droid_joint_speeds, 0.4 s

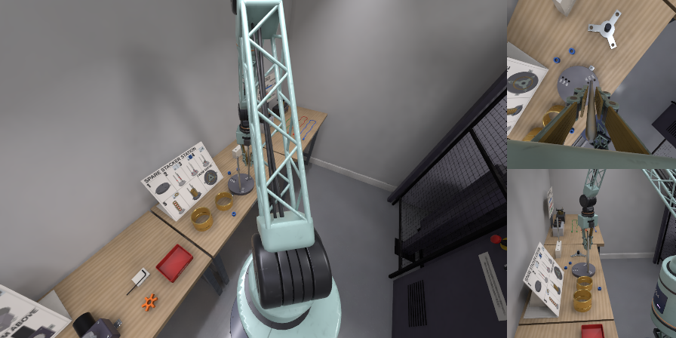R joints 49 43 116 0 22 -166, 486 -516 191, 0 0 -100, -88 -47 0, 19. Torso joints 275. Camera 24 141 908, 39 -60 -70, -84 -54 0

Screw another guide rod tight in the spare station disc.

[0.00, 0.00, 0.00, 0.00, 0.00, 0.00, 1.00, 0.000]
